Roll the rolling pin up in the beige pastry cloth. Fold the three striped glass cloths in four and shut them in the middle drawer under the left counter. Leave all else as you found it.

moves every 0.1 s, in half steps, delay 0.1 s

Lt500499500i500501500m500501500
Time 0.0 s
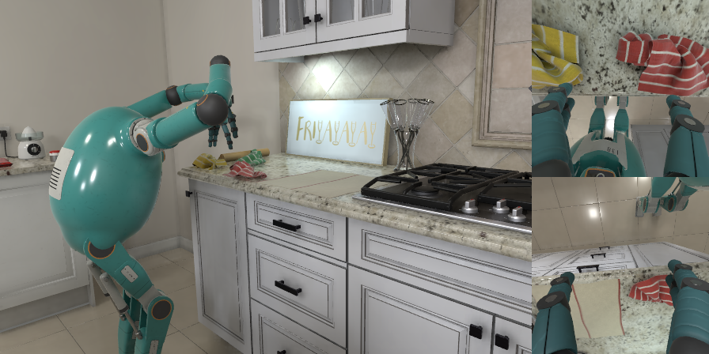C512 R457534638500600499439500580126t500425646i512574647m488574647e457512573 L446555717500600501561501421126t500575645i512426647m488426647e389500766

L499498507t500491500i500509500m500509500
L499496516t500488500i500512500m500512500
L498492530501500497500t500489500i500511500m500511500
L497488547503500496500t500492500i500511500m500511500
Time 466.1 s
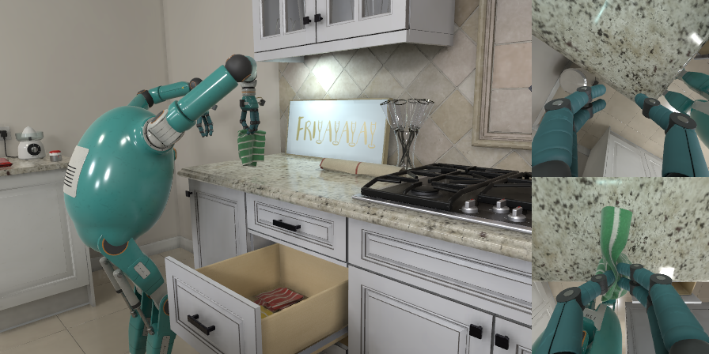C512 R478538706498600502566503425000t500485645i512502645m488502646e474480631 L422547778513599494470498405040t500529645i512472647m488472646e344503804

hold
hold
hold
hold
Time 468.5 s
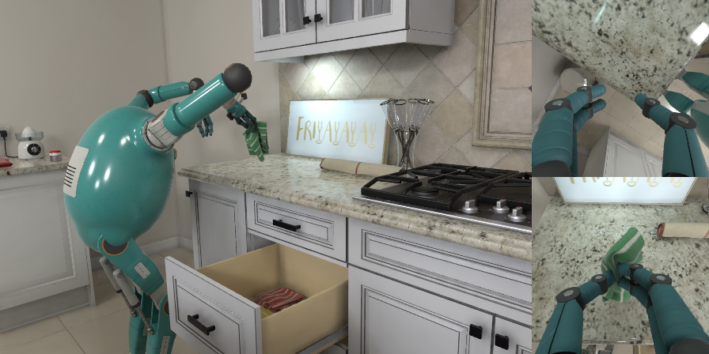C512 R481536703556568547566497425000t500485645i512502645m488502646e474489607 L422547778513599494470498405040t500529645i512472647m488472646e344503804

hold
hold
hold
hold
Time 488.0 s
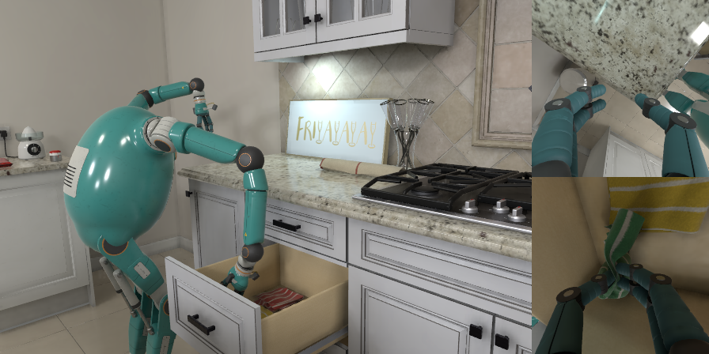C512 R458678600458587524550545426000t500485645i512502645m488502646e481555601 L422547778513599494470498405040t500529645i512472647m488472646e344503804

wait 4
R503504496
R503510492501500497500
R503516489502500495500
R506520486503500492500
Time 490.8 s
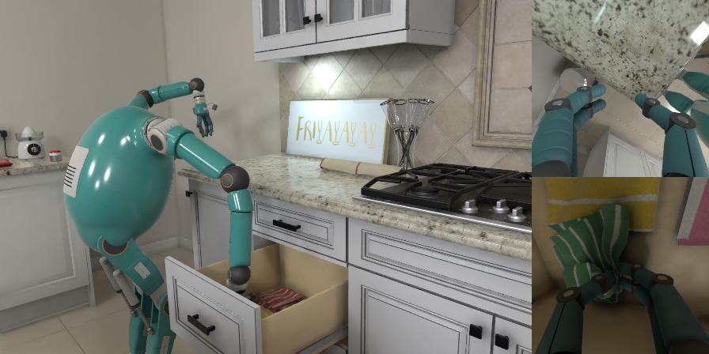C512 R462697586482596522561528426002t500486644i512506645m488505645e469569589 L422547778513599494470498405040t500529645i512472647m488472646e344503804

R503498496t500490501m500516501
R503496496t500495501i500506501m500507501
R504496495t500499500
R504496495499500498500m500499500
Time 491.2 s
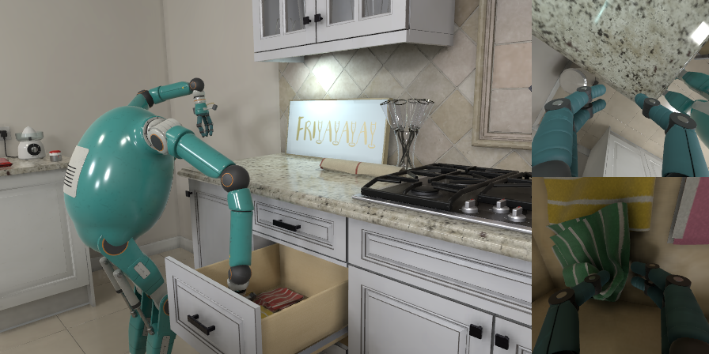C512 R462696586482596522561528426029t500476645i512523647m488523646e469569589 L422547778513599494470498405040t500529645i512472647m488472646e344503804

R504496495m500499500
R503490494
R506480494
R507470496497500499500
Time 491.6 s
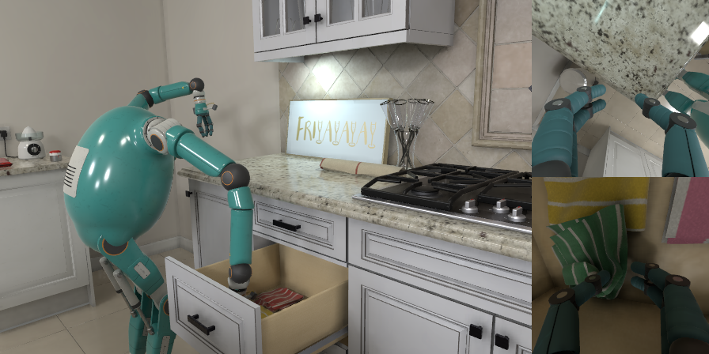C512 R463694584483596521561527425028t500477645i512522647m488522647e470567588 L422547778513599494470498405040t500529645i512472647m488472646e344503804

R507466496496498497500
R505462502
R502464508497500499500
R499466514496500497500
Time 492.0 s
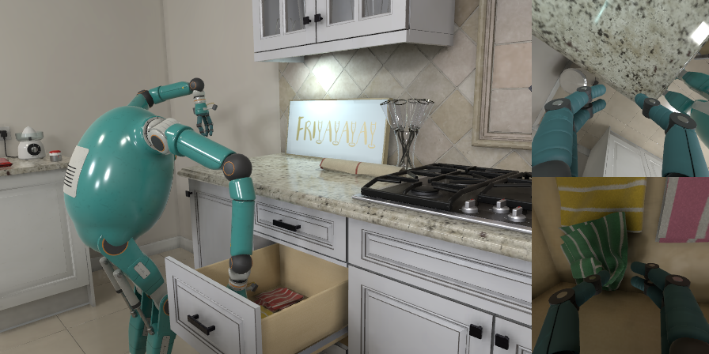C512 R464687584484597519562525425028t500477645i512522647m488522647e472559586 L422547778513599494470498405040t500529645i512472647m488472646e344503804

R495466521498500496500
R491466530498500496500
R488470533496500497500
R488478529
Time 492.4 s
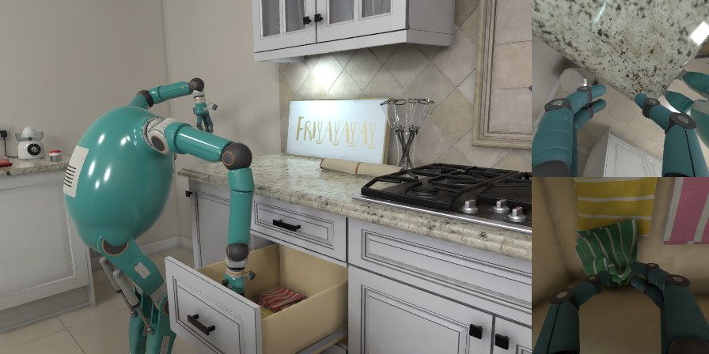C512 R463680589486598517562521424028t500477645i512522647m488522647e472550583 L422547778513599494470498405040t500529645i512472647m488472646e344503804

R490486523
R493494513500500500500
R497498504
hold
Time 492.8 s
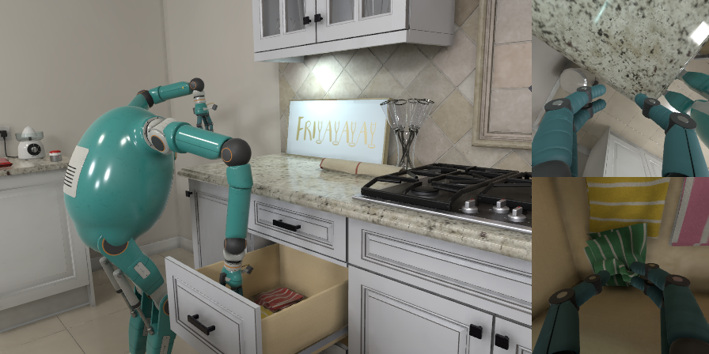C512 R461677593487598516562521424028t500477645i512522647m488522647e472546582 L422547778513599494470498405040t500529645i512472647m488472646e344503804

hold
R499506507495496498500
R498512517490494498500
R494518528483490498500
R492524536478486498500
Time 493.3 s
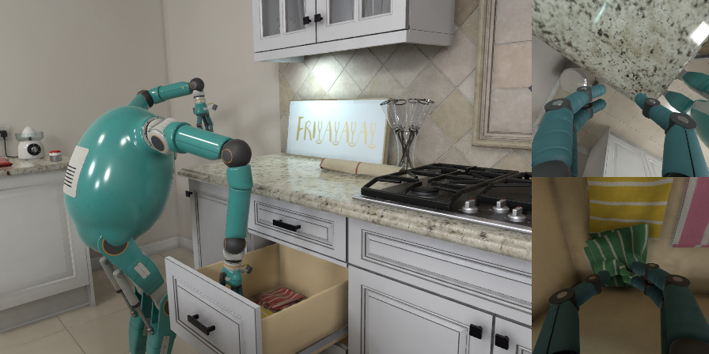C512 R460678595487598512564517425028t500477645i512522647m488522647e472548583 L422547778513599494470498405040t500529645i512472647m488472646e344503804

R490528537476486497500
R488530533474486498500
R487532532475484500500
R485532528477484499500
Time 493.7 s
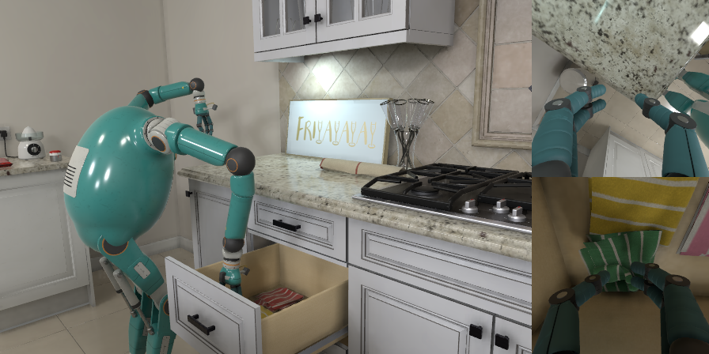C512 R458684602488599493571504430028t500477645i512522647m488522647e475555589 L422547778513599494470498405040t500529645i512472647m488472646e344503804

R484534526478484501500
R485534524478484501500
R489528517482488500500
R490520512489492501500
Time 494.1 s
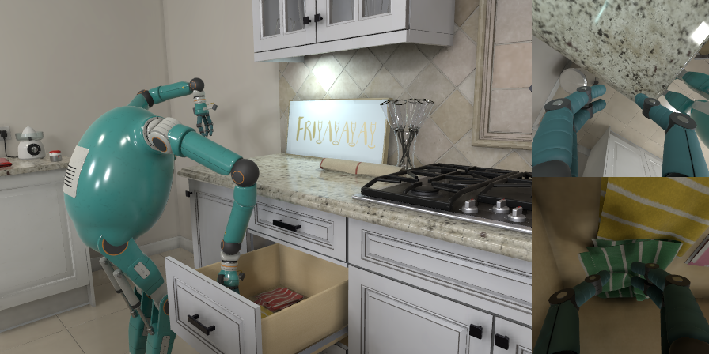C512 R455691607489596474579493439028t500477645i512522647m488522647e477567601 L422547778513599494470499405040t500529645i512472647m488472646e344503804

R497510506496494500500
R499504503497498499500
hold
hold
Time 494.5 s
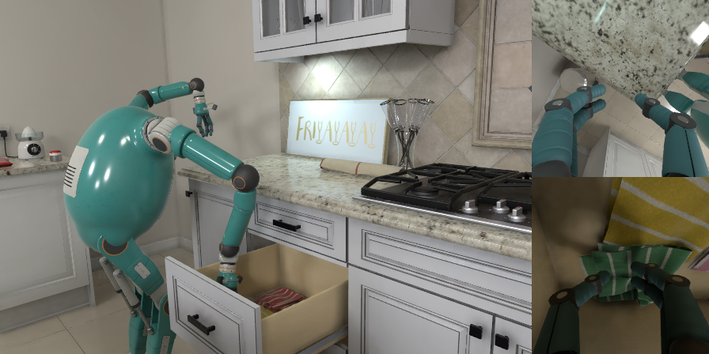C512 R454694609490594469582489443028t500477645i512522647m488522647e477571605 L422547778513599494470498405040t500529645i512472647m488472646e344503804

R500502500502500499500
R499504498504500498500
R499506498504500495500
R499508498507500492500
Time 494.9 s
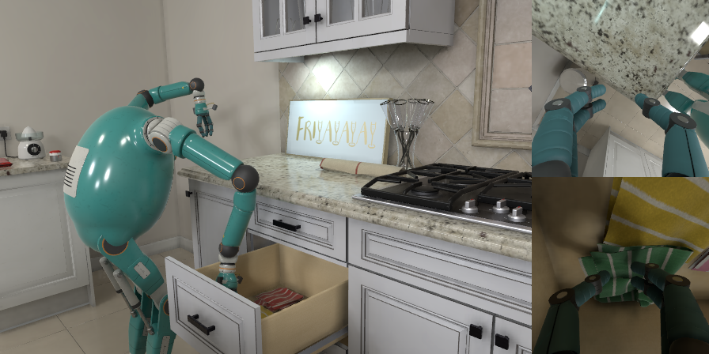C512 R454695609491595470582489443028t500477645i512522647m488522647e476571605 L422547778513599494470498405040t500529645i512472647m488472646e344503804

R498510496508500489500
R498512496510500488500
R498512496511500487500
R497510495510500485500
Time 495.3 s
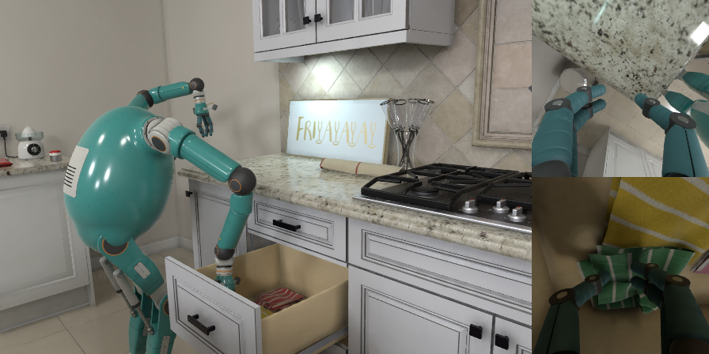C512 R454697608498597475581487443028t500477645i512522647m488522647e474573601 L422547778513599494470498405040t500529645i512472647m488472646e344503804

R492508489508500489500
R487508484
R487504484
R487502484t500499501
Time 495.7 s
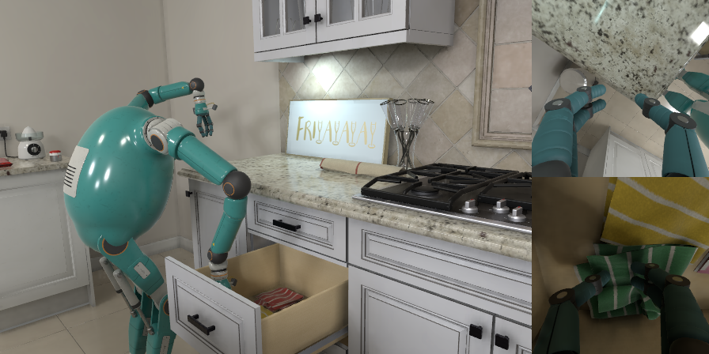C512 R453699606505598480580484442028t500477645i512522647m488522647e470575595 L422547778513599494470498405040t500529645i512472647m488472646e344503804

R486502482497500504500
R488500481494500506500
R489496483492500506500t500498501
R489494483491498509500t500498501
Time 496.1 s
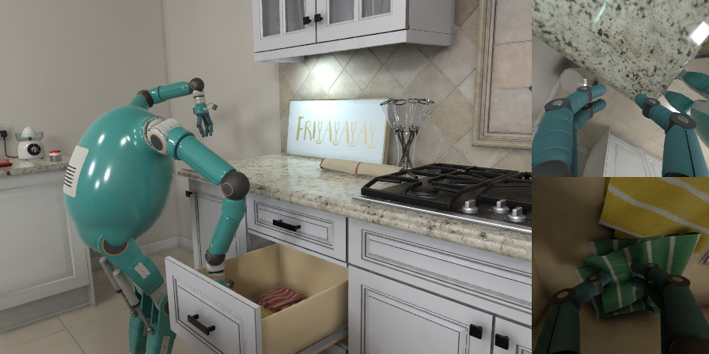C512 R450699602503598478580485442027t500478645i512522647m488522647e469575594 L422547778513599494470498405040t500529645i512472647m488472646e344503804

R491492482491500509500
R492490484492500511500
R491488487492500511500t500500499
R491490487490500512500
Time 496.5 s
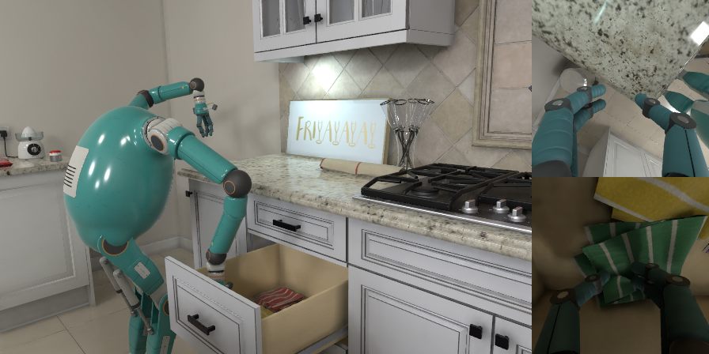C512 R448697599496596473581487443029t500476646i512522647m488522647e471573596 L422547778513599494470498405040t500529645i512472647m488472646e344503804

R490490485490500512500e513494520
R490490485492502511500
R490490485491502509500
R489490483491500509500
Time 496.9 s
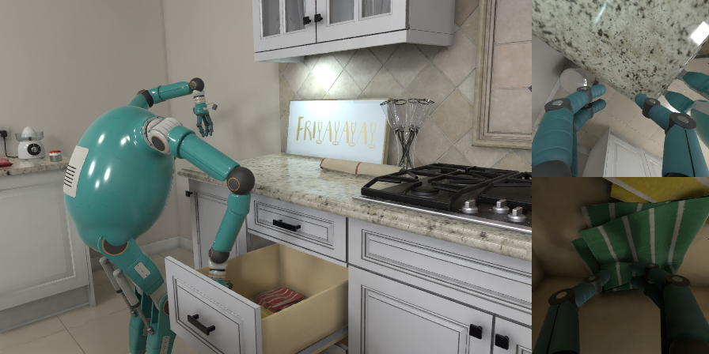C512 R445694596488594467582490443029t500476645i512522647m488522647e473572599 L422547778513599494470499405040t500529645i512472647m488472646e344503804

R491488487493500508500
R493486490494500506500
R494484494495500503500
R498480496497502504500
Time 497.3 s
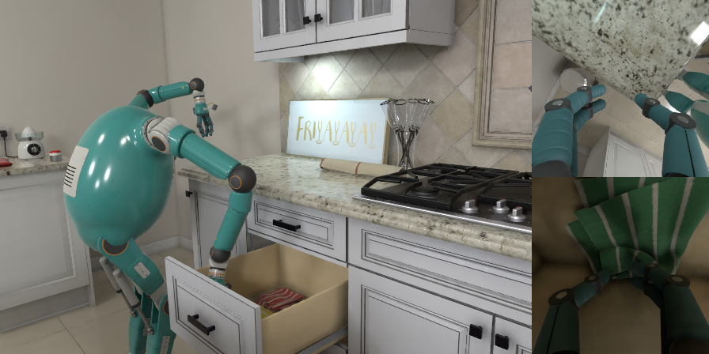C512 R443692593483591462582492444029t500476645i512522647m488522647e475570600 L422547778513599494470498405040t500529645i512472647m488472646e344503804

R501480497501502502500
R503480501503502501500
R505480502503504501500
R506482503
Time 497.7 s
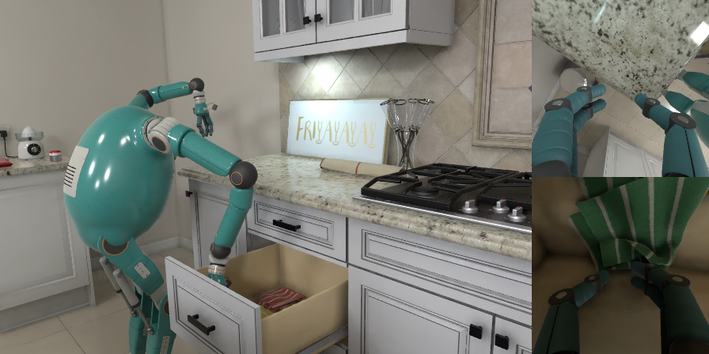C512 R443688592481591462582493443029t500476645i512522647m488522647e476567598 L422547778513599494470498405040t500529645i512472647m488472646e344503804

R508484503501502502500
R506486503501502502500
R505488502
R505490502502502499500
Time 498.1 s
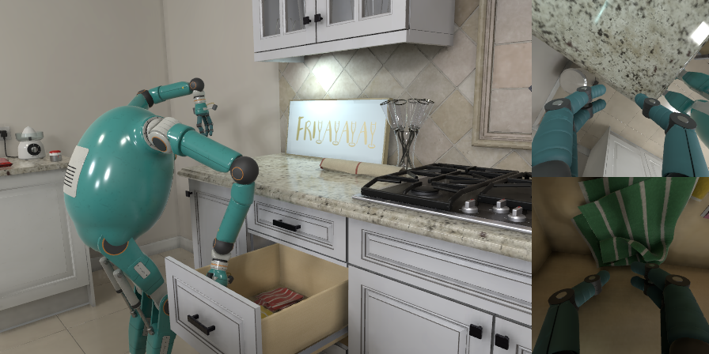C512 R444684593480591464580494441029t500476645i512522647m488522647e477563597 L422547778513599494470498405040t500529645i512472647m488472646e344503804

R505492504
R504496503501502502500
R503498501
hold
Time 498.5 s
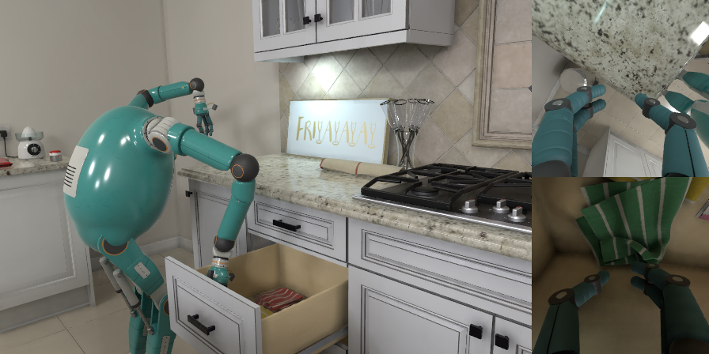C512 R445682593479591465579495439029t500476645i512522647m488522647e477561596 L422547778513599494470498405040t500529645i512472647m488472646e344503804

hold
R504500503504498498500t500496500i500505500m500505500
R507500505507498496500t500487500i500513500m500513500
R512502510512498493500t500486500i500514500m500514500
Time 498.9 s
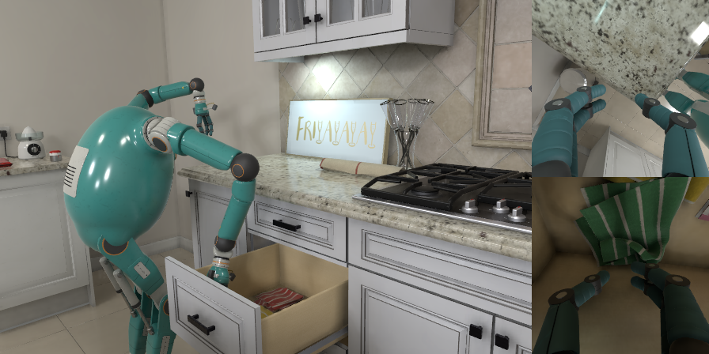C512 R445682594479592466580495440030t500476645i512523647m488523647e477560596 L422547778513599494470498405040t500529645i512472647m488472646e344503804

R514504513516496492500
R515506512519496492500
R515508512520496491500
R514510513519496490500
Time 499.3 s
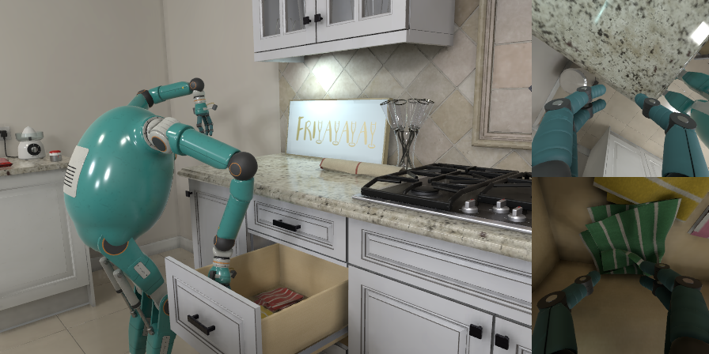C512 R448683596485596475581498441056t500463645i512536647m488536647e476558592 L422547778513599494470498405040t500529645i512472647m488472646e344503804

R513512511518496491500
R510516511518496491500
R510520511516496492500
R507524510515496490500
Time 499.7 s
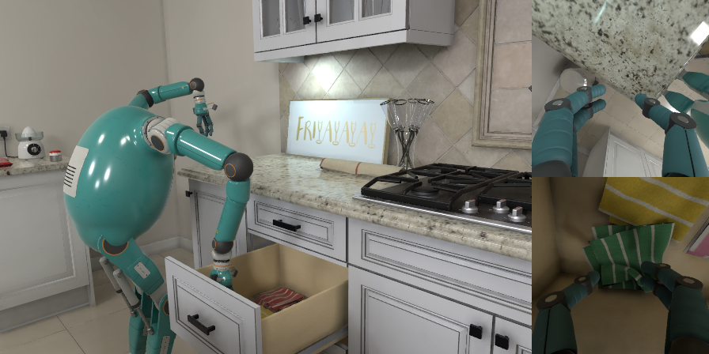C512 R451686599493599488583500444057t500462645i512536647m488536647e472559587 L422547778513599494470498405040t500529645i512472647m488472646e344503804

R506528511515496490500
R504522507511498492500
R504514503506498494500
R503508501
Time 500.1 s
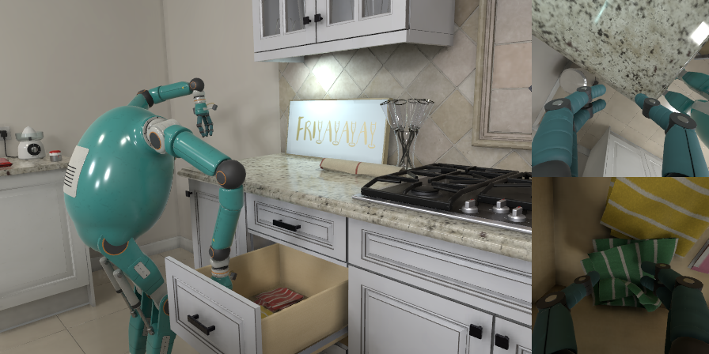C512 R453691601499600498585500447057t500462645i512536647m488536647e466564581 L422547778513599494470498405040t500529645i512472647m488472646e344503804

R501504502502500499500
hold
hold
R499504498
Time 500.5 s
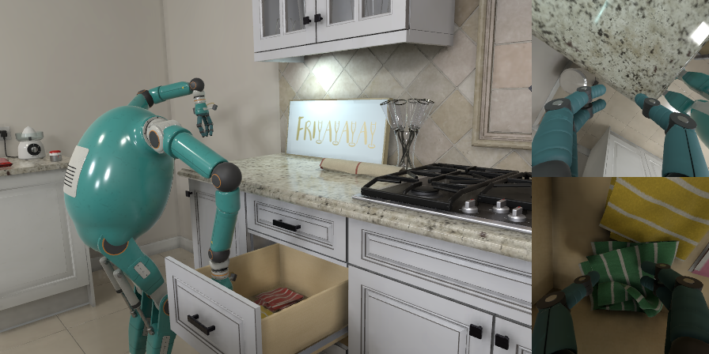C512 R453692602500600500585500447057t500462645i512536647m488536647e464565579 L422547778513599494470498405040t500529645i512472647m488472646e344503804

R499508498
R500512500499500498500e485514492
R500516500e482518491
R499518498499500498500e486518496
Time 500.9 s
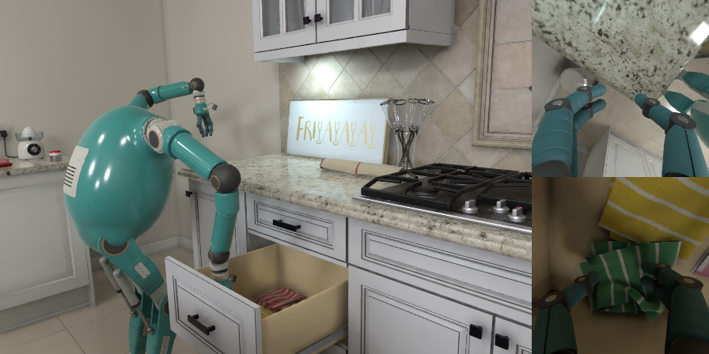C512 R453694602500600500585500447057t500462645i512536647m488536647e462566579 L422547778513599494470498405040t500529645i512472647m488472646e344503804

R500518500e487518498
R502518499499500498500e487518498
R500516500499500498500e488516499
R497514499e487514498
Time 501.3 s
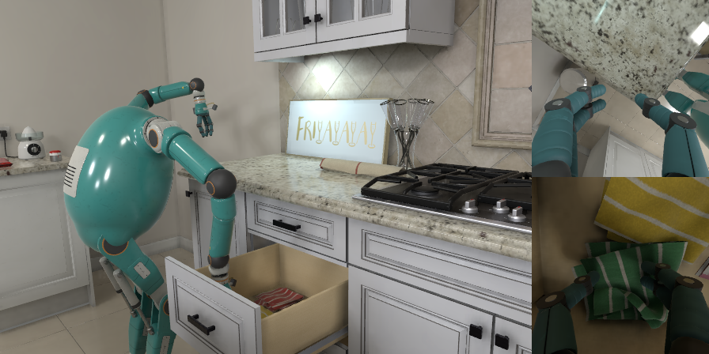C512 R454698602502600499585498447057t500462645i512537647m488536647e459570578 L422547778513599494470498405040t500529645i512472647m488472646e344503804

R502510499499500498500e489510497
R501506502499504498500e489508497
R500504504500506500500e491506496
R499504507500510500500t500500501i500501500
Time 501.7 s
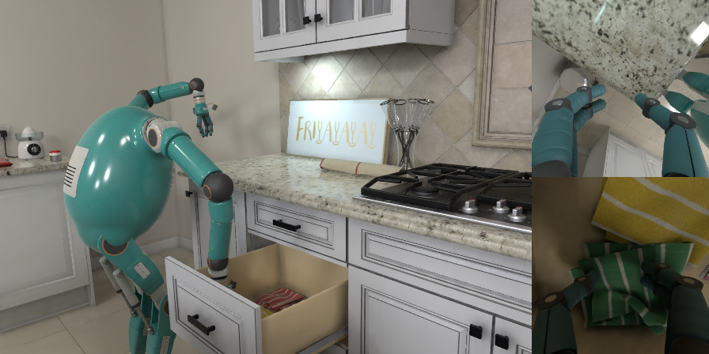C512 R453700602503600498584497447057t500462645i512536647m488536647e457572577 L422547778513599494470498405040t500529645i512472647m488472646e344503804

R501502511500514500500
R500502513500516500500
R501502515500516500500
R500504513500516500500
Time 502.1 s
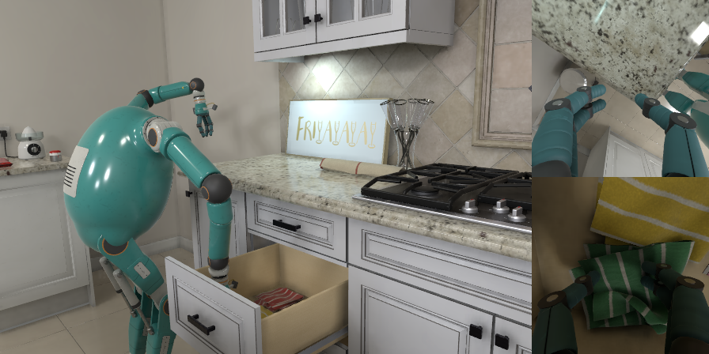C512 R453700603502600498579497439057t500463646i512537647m488537647e456573577 L422547778513599494470498405040t500529645i512472647m488472646e344503804

R501504515500518500500
R504502516500518500500t500498500
R504504516500518500500
R503504514500518500500
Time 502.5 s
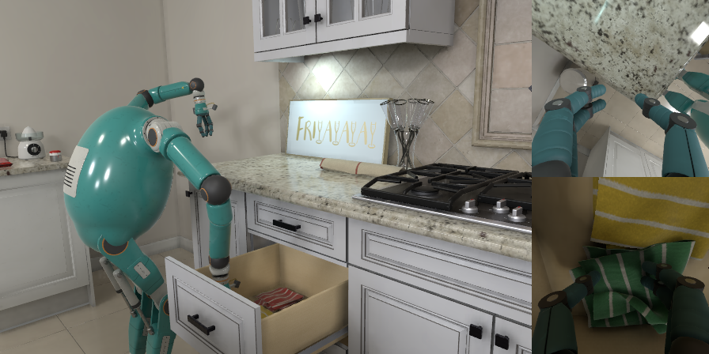C512 R454700606502600498571497430057t500463646i512538647m488537647e455574577 L422547778513599494470498405040t500529645i512472647m488472646e344503804

R503502514500516500500t500498500
R503502514500516500500i500499500
R503502514500516500500
R503502510500512500500
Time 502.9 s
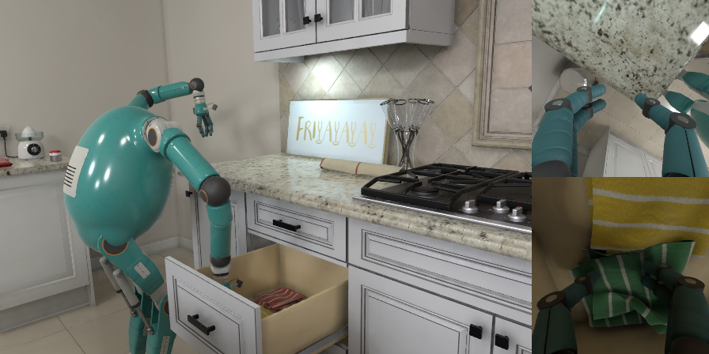C512 R454700608501600497562497421058t500462645i512538646m488537647e455575577 L422547778513599494470498405040t500529645i512472647m488472646e344503804

R502502508500508500500
R500496504
R502486504
R503476501t500498501
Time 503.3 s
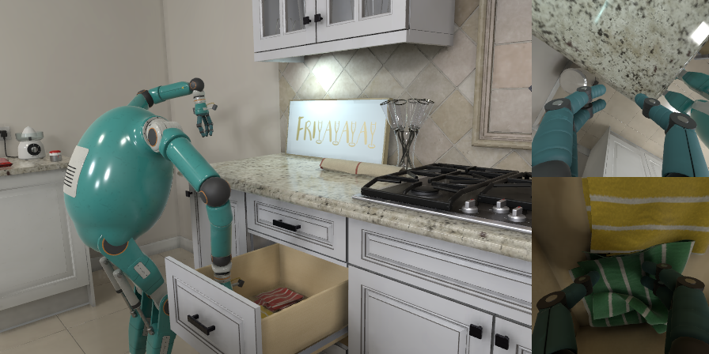C512 R454699610501600497557497418058t500462645i512537646m488537647e455575577 L422547778513599494470498405040t500529645i512472647m488472646e344503804

R502470499t500500501
R499468498t500501500
R500466496
R501468493
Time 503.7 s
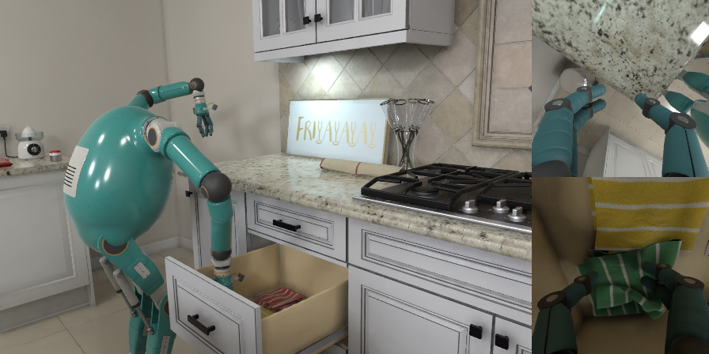C512 R455694610501600497556497418059t500461646i512537646m488537647e456571575 L422547778513599494470498405040t500529645i512472647m488472646e344503804

R502470490502500499500
R500474491
R499482494
R502490495
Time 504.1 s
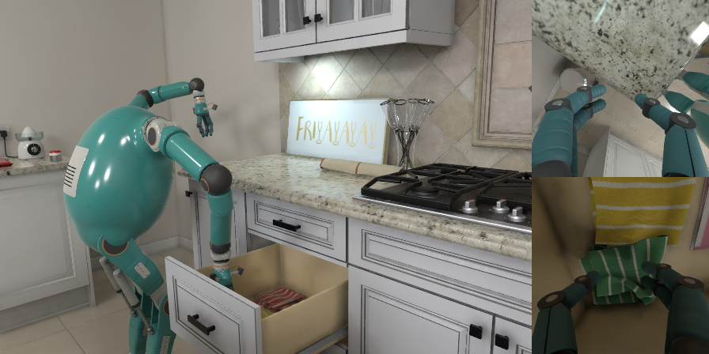C512 R454687608502600498556497417058t500462646i512537646m488537647e457564572 L422547778513599494470498405040t500529645i512472647m488472646e344503804

hold
R500500500
hold
Rt500496500i500504500m500504500
R504500498498500501500t500488500i500513500m500513500
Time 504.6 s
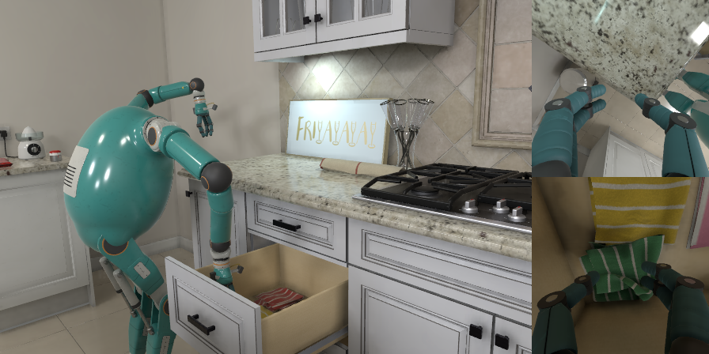C512 R455686608502600498556497417058t500462646i512537646m488537647e457563572 L422547778513599494470498405040t500529645i512472647m488472646e344503804

R506502494494498501500t500482500i500519500m500519500
R511502492491496500500
R513502491490494503500
R514502488488494502500
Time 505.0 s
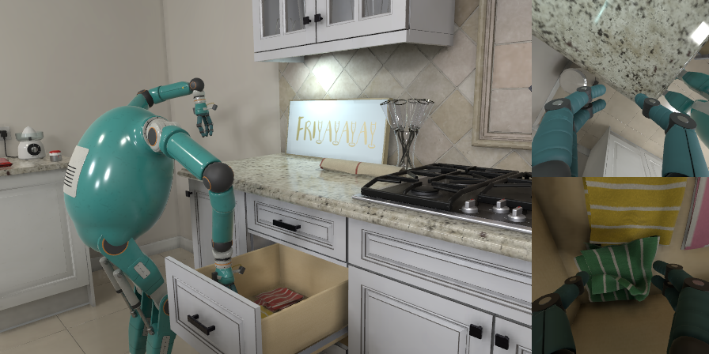C512 R456686607501600494558494418089t500446646i512553647m488553647e458563573 L422547778513599494470498405040t500529645i512472647m488472646e344503804

R514504488488494502500i500501500
R512508489488492502500
R511508490488492502500t500499500e515510519
R511508490488494502500
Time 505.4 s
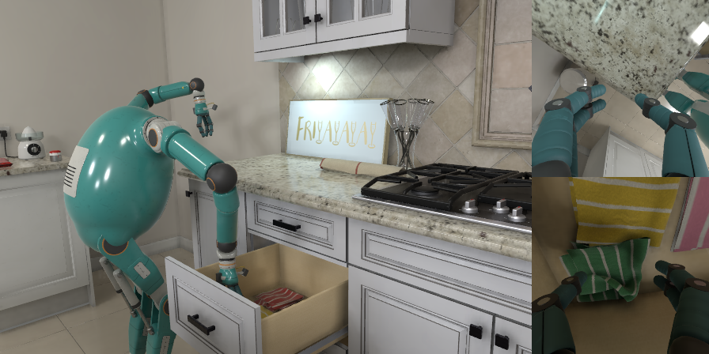C512 R459687603500599484562487423095t500444646i512556647m488556647e460565576 L422547778513599494470498405040t500529645i512472647m488472646e344503804

R511510490488494502500
R508512489487496505500
R508516489487496505500
R504524491490496507500
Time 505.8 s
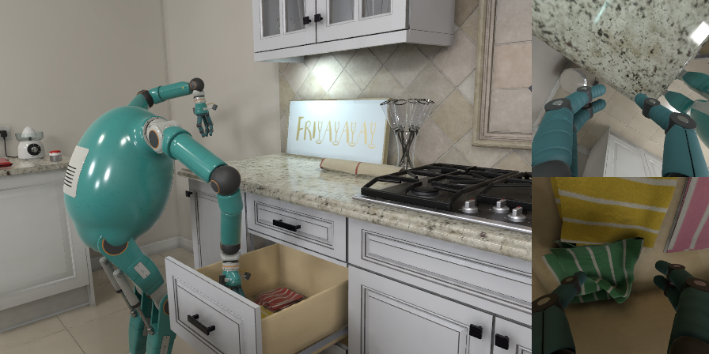C512 R461689601498597474566482427096t500443646i512556647m488556647e463567580 L422547778513599494470498405040t500529645i512472647m488472646e344503804

R502532490493498508500
R501528493494500506500
R499520494496500505500
R497510495497500504500
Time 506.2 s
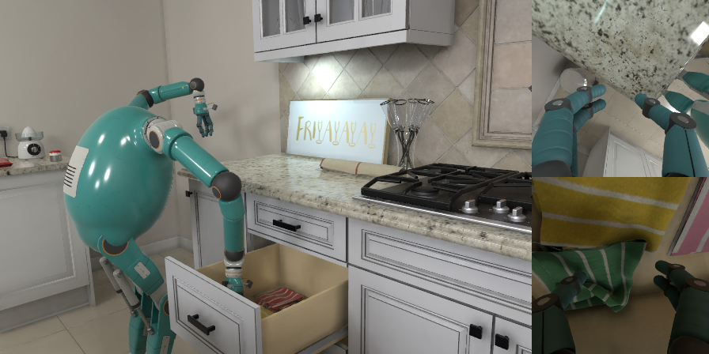C512 R462694599494595470567481428096t500443646i512556647m488556647e463573584 L422547778513599494470498405040t500529645i512472647m488472646e344503804

R498506496
R495506496498500501500
R490506494
R489502492498500501500
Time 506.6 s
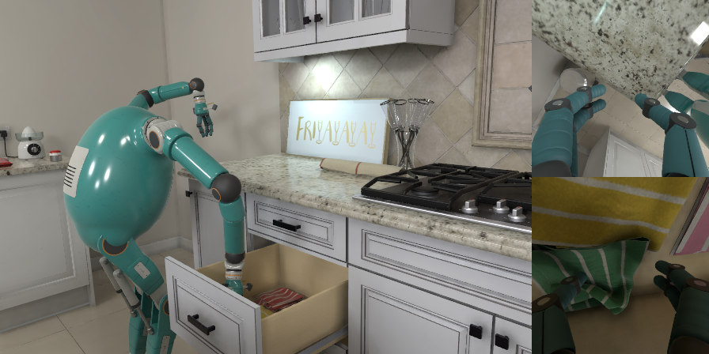C512 R461696598492594468568481429096t500443646i512556647m488556647e463574585 L422547778513599494470498405040t500529645i512472647m488472646e344503804

R489500492
R489500492
R487500493
R490496494499500503500
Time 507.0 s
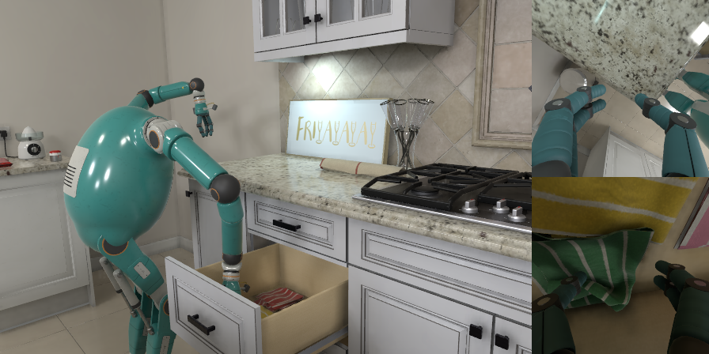C512 R458697596492594467568481429096t500443646i512556647m488556647e462575584 L422547778513599494470498405040t500529645i512472647m488472646e344503804

R491492496
R493490495498500501500
R493490495498500501500
R494490497499500503500
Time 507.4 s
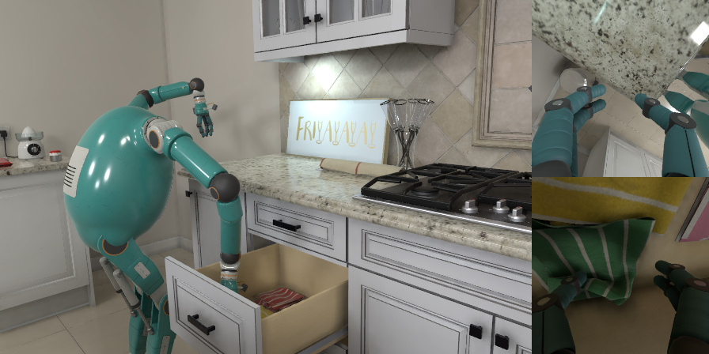C512 R456695595491594466568481429096t500443646i512556647m488556647e462574583 L422547778513599494470498405040t500529645i512472647m488472646e344503804

R495490498
R497490499498500501500
R500492500
hold
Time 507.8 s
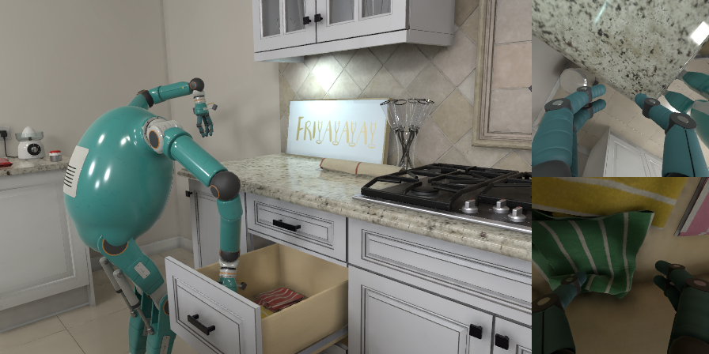C512 R455693594490593466568481429096t500443646i512556647m488556647e462572582 L422547778513599494470498405040t500529645i512472647m488472646e344503804

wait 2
R499500498
R497498499498500501500
R495496498
R494494497
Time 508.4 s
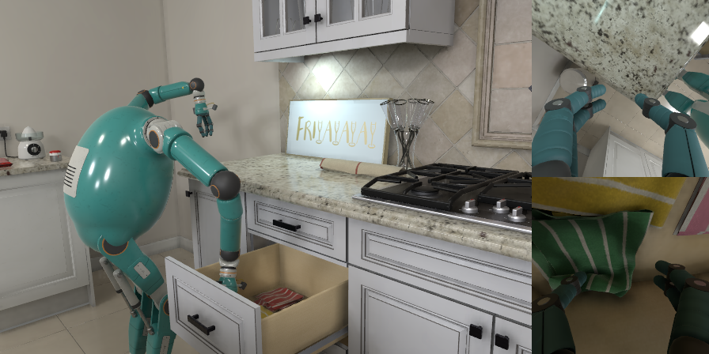C512 R455692594489593465568481429096t500443646i512556647m488556647e462572582 L422547778513599494470498405040t500529645i512472647m488472646e344503804

R492494493499500503500
R490494494
R489494492497500504500
R486496491496500505500
